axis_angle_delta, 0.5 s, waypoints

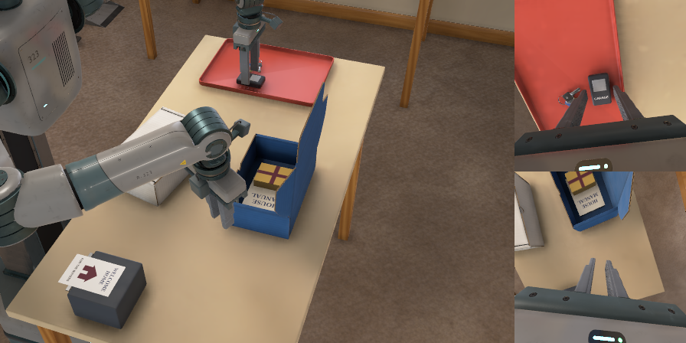R 646 -260 182, 0 17 -98, 86 -50 -9, 24. L 483 413 36, -1 0 -100, -7 -100 0, 61. Base. Camera 967 -1016 1106, -22 68 -70, 95 30 -1

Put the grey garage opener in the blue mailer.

right position: 0.0 0.0 0.0
left position: 0.0 0.0 -1.7; rotation: -0.14 -0.99 -0.08 0.2
base: 0.0 0.0 0.0
